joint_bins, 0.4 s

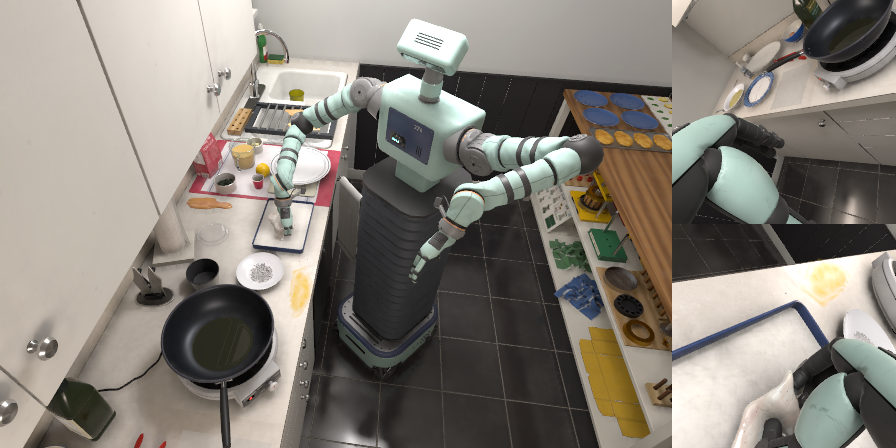R joints 26 51 -47 96 78 -61 0, 410 -226 4, -9 -13 -99, 58 80 -16, 7, tips 13 18 90, 17 39 90, 6 37 60. L joints -10 123 8 124 100 -47 61, 397 362 332, 0 0 -100, -100 0 0, 81, tips 13 10 103, 18 -89 104, 3 -89 105. Torso joints 431. Base. Camera 1045 720 1198, -48 -51 -71, -75 67 2

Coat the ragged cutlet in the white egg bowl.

128 128 128 128 128 128 128 0 129 134 126 129 125 126 128 128 125 127 128 128 128 128 129 128 255 128 128 128 128 128 128 128 128 128 128 128 128 128
